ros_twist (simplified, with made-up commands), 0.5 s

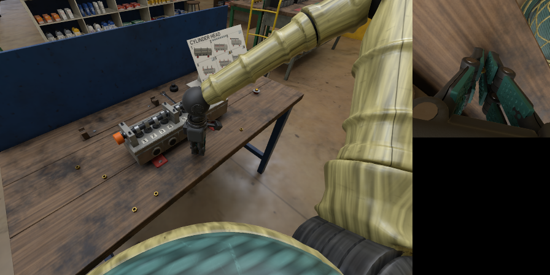R 542 -170 32, 1 0 -100, -83 55 0, 6. Base. Camera 125 -31 570, 63 -26 -73, -38 -92 0

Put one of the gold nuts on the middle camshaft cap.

twist: {linear: {x: 0.037, y: 0.016, z: 0.196}, angular: {x: -0.01, y: 0.00, z: 0.71}}
gripper: {position: 0.000}
cmd_vel: {linear: {x: 0.000, y: 0.000}, angular: {z: 0.000}}
